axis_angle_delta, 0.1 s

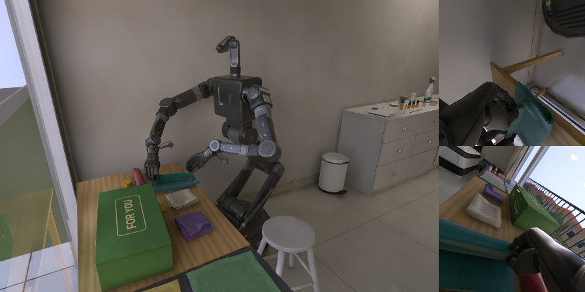R 561 19 750, 5 21 -98, 50 84 20, 0, tips 16 42 123, 23 55 126, 3 52 124, -13 48 122, -27 51 109. L 374 66 755, 81 1 -58, 21 93 30, 0, tips 19 -44 122, 20 -60 126, 4 -49 122, -13 -50 121, -28 -53 110. Base. Camera 1001 1274 1419, -53 -77 -35, -82 57 -1

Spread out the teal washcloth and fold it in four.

right position: 0.1 -0.1 0.1; rotation: 0.70 -0.12 -0.70 0.4; thumb: 0.3 2.7 -1.3; index: -0.4 -1.7 -0.7; middle: 0.1 -0.6 -0.3; ring: 0.0 0.0 0.0; little: 0.0 0.0 0.0
left position: 0.0 0.6 0.1; rotation: 0.39 0.87 0.29 0.3; thumb: 0.0 -2.2 -1.2; index: -0.1 2.1 -0.8; middle: 0.0 0.1 0.0; ring: 0.0 0.0 0.0; little: 0.0 0.0 0.0
base: 0.0 0.0 0.0
